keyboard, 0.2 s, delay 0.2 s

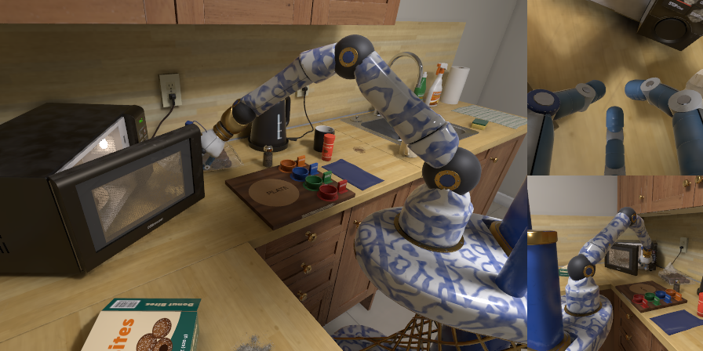R -222 448 828, -70 70 -9, 5 18 98, 22, tips 0 -19 147, 17 10 146, -16 9 146. Base. Camera 543, 2 49 87, 100 -4 0

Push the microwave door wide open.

> d35 f2 s32 e1 l2
